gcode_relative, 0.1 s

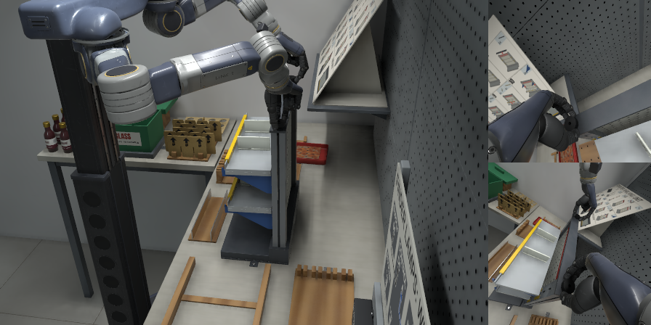R 483 -155 409, -1 -1 -100, 21 98 -1, 23, tips 15 27 124, 24 65 125, 6 66 125, -10 42 58, -21 41 53. L 483 164 409, -1 0 -100, -99 -15 1, 22, tips 16 -28 124, 24 -64 125, 6 -66 125, -10 -41 57, -21 -41 52. Base. Camera 617 -1228 912, -18 85 -50, 98 18 -4

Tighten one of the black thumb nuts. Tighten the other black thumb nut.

T1 G91 G1 X0.2 Y0.1 Z-0.7 A0.1 B-0.1 C-8.9 S7.3
T1 M100 (thumb) 0.1 1.0 -1.0
T1 M100 (index) 0.7 -1.4 -0.5
T1 M100 (ring) 0.2 0.6 -1.0
T1 M100 (little) -0.4 1.0 -0.7
T2 G91 G1 X0.0 Y0.1 Z0.8 A-0.5 B0.0 C-8.9 S7.4
T2 M100 (thumb) -0.1 1.5 1.1
T2 M100 (index) -0.7 -1.7 0.8
T2 M100 (middle) 0.3 -1.0 1.1
T2 M100 (ring) 1.0 0.5 1.2
T2 M100 (little) -0.3 0.1 0.9
